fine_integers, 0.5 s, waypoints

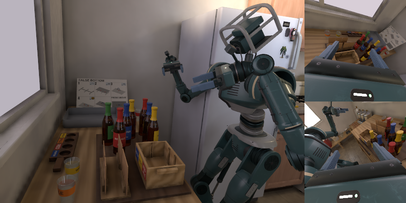R 354 -248 1200, 15 94 -32, 95 -23 -23, 102. L 426 287 1205, 82 -44 -37, -39 -90 18, 95. Base. Camera 698 924 1291, -18 -96 -23, -98 17 6
35428,-24766,120049,-16888,-11186,-9832,10181,42574,28731,120515,23067,-3362,14807,9496,0,0,0

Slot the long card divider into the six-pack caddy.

40420,-25517,118610,-20924,-8982,-9416,9321,44803,23577,117261,24225,-7813,11859,8183,0,0,0
